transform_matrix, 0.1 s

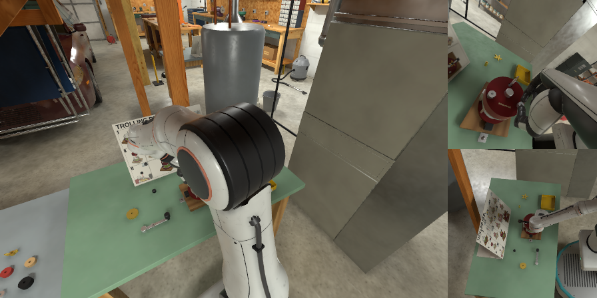R 492 -95 138, -2 -3 -100, -29 -96 4, 1, tips 24 49 154, 26 81 156, 9 61 94, -14 58 85, -30 58 76. Base. Camera 12 109 722, 64 -43 -63, -56 -83 0
matrix: 0.958 -0.287 -0.018 0.492 -0.288 -0.957 -0.034 -0.095 -0.008 0.038 -0.999 0.138; gripper: 0.001; thumb: 0.024 0.049 0.154; index: 0.026 0.081 0.156; middle: 0.009 0.061 0.094; ring: -0.014 0.058 0.085; little: -0.030 0.058 0.076
base: 0.000 0.000 0.000

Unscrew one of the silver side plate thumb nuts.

matrix: 0.985 0.170 0.007 0.493 0.170 -0.985 -0.042 -0.097 0.000 0.042 -0.999 0.138; gripper: 0.000; thumb: 0.025 0.057 0.152; index: 0.027 0.074 0.153; middle: 0.009 0.062 0.090; ring: -0.014 0.059 0.081; little: -0.030 0.059 0.073
